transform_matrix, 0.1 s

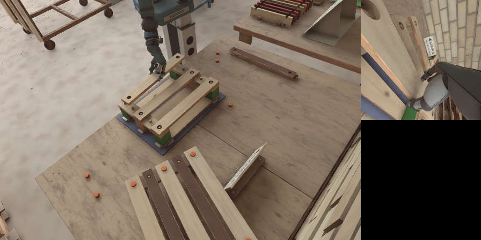R 382 506 999, 54 5 -84, -7 100 2, 34, tips 16 13 124, 16 79 125, 7 45 63. Base. Camera 740 1346 1738, -30 -56 -77, -80 59 -12
matrix: -0.840 -0.070 0.538 0.382 -0.050 0.997 0.052 0.506 -0.540 0.016 -0.841 0.999; gripper: 0.034; thumb: 0.016 0.013 0.124; index: 0.016 0.079 0.125; middle: 0.007 0.045 0.063
base: 0.000 0.000 0.000

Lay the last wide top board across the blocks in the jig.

matrix: -0.839 -0.044 0.542 0.394 -0.024 0.999 0.044 0.493 -0.544 0.024 -0.839 0.992; gripper: 0.019; thumb: 0.017 0.035 0.120; index: 0.017 0.058 0.121
